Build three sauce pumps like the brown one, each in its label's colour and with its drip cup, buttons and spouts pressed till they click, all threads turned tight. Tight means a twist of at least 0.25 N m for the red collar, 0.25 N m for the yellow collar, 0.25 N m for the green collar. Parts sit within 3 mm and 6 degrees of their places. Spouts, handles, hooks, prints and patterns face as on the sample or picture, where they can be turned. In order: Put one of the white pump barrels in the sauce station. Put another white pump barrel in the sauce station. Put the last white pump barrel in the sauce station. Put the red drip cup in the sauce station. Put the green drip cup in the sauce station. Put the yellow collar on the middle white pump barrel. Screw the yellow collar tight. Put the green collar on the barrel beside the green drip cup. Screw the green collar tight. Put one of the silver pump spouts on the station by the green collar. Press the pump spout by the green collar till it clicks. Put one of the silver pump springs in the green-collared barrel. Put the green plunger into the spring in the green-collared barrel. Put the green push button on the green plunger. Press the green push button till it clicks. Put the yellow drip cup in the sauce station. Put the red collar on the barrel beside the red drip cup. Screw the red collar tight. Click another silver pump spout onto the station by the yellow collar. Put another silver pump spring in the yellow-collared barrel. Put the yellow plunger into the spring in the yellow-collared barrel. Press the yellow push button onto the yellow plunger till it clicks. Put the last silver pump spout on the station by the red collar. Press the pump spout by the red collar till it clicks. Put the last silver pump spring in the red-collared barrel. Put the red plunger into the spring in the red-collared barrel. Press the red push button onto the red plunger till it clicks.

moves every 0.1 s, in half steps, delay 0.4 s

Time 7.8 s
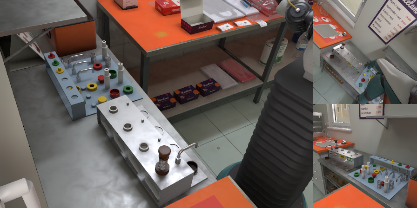C542 R561618538500600500423500436096t515488623i524605624m506606625r490540566l478539559e619614609

R497494497
R489492497498504499500
R473490499494510500500
R455490504489516499500
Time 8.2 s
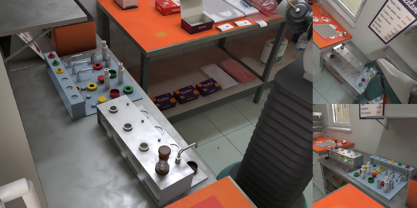C542 R562618538499600500423500436096t515488623i524605624m506606625r490540566l478539559e619614609

R434490510485522500500
R416492518483530499500
R402498528480536497500
R388510538478542496500
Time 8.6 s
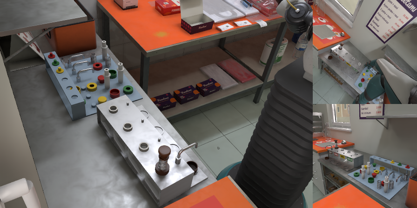C542 R557617539500600496419497441096t515488623i524605624m506606625r490540566l478539559e617614608

R375524550476550496500
R367542565477556494500
R365562580479562491500
R371586593483566490500
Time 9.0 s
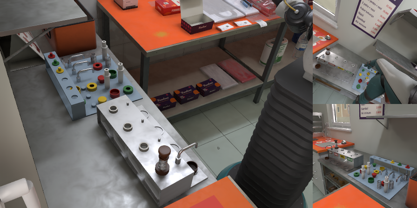C542 R537618544500598482408493463096t515488623i524605624m506606625r490540566l478539559e610619605

R381610607486570487500
R399632618492570486500
R418650629498572484500
R442666631504570484500e471582473
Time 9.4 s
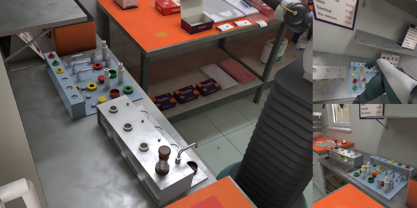C542 R510630560495595468400497505096t515488623i524605624m506606625r490540566l478539559e600630601

R468670634510568483500e481580478
R496672630513566482500e485580477
R519666626518560482500
R537652616520552484500
